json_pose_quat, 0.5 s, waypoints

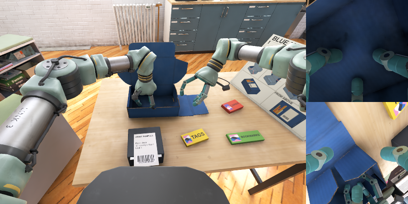R 553 -171 865, -35 50 -79, -42 67 61, 73, tips 0 -45 146, 39 22 146, -38 22 146. L 588 32 798, 0 0 -100, -5 100 0, 49, tips 0 33 147, 28 -16 147, -28 -16 147. Base. Head 0 44. Camera 106 -2 1282, 71 0 -70, 0 -100 0
{"right": {"position": [0.553, -0.171, 0.865], "rotation": [0.102, 0.265, -0.909, -0.304], "gripper": 0.073, "thumb": [0.000, -0.045, 0.146], "index": [0.039, 0.022, 0.146], "middle": [-0.038, 0.022, 0.146]}, "left": {"position": [0.588, 0.032, 0.798], "rotation": [0.002, -0.023, 1.000, 0.000], "gripper": 0.049, "thumb": [0.000, 0.033, 0.147], "index": [0.028, -0.016, 0.147], "middle": [-0.028, -0.016, 0.147]}, "base": [0.000, 0.000, 0.000], "head": [0.001, 0.773]}

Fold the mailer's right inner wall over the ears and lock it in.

{"right": {"position": [0.582, -0.226, 0.854], "rotation": [0.032, 0.085, -0.955, -0.281], "gripper": 0.074, "middle": [-0.038, 0.023, 0.146]}, "left": {"position": [0.588, 0.033, 0.789], "rotation": [-0.001, -0.022, 1.000, -0.001], "gripper": 0.062, "thumb": [0.000, 0.040, 0.149], "index": [0.033, -0.019, 0.148], "middle": [-0.033, -0.019, 0.148]}, "head": [-0.001, 0.772]}
